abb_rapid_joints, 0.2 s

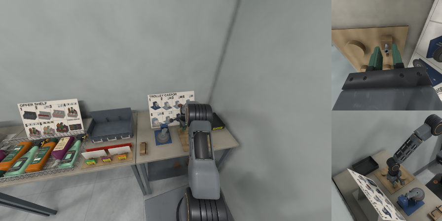R joints 19 51 81 0 49 -110, 572 -177 896, 0 0 -100, 100 2 0, 25. Torso joints 543. Base. Camera 22 141 1582, 74 -23 -63, -30 -96 0
MoveAbsJ [19.1,50.5,80.6,0.3,48.9,-110.3], vmax, fine, tool0;
g_MoveTo 25.5;
Set_torso [543.2];
Set_base [0.0,0.0,0.0];

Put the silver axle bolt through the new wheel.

MoveAbsJ [18.8,51.0,80.6,-0.4,48.4,-109.5], vmax, fine, tool0;
g_MoveTo 21.5;
Set_base [0.1,0.0,0.0];
